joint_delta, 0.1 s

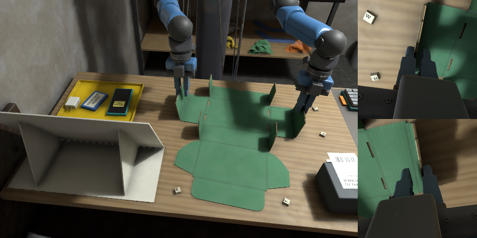R joints -13 -1 103 1 -94 24, 454 -129 72, 14 4 -99, -18 -98 -7, 19. L joints 10 11 89 7 -94 -19, 527 266 72, 13 -9 -99, -18 -98 7, 11. Torso joints 758. Base. Camera 1215 -101 683, -71 -4 -70, -5 100 0

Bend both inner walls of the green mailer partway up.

R498501499499500502482 L500502497500498501489
